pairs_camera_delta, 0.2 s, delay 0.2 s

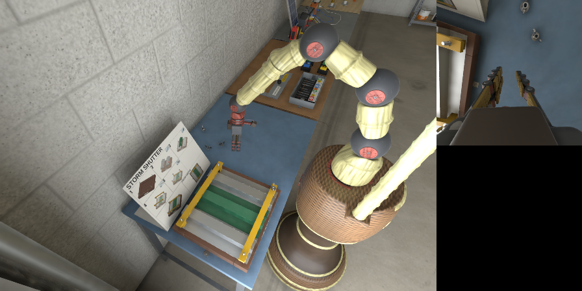R 97 -1 1246, 3 67 74, 13 -74 66, 34. Base. Camera 1834, -3 -66 -75

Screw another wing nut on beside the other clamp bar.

position x=-67 y=-44 z=+77 rotation rx=-0.3 ry=-21.9 rz=-24.0 | base forward=+0 left=+0 turn_left=+0.0
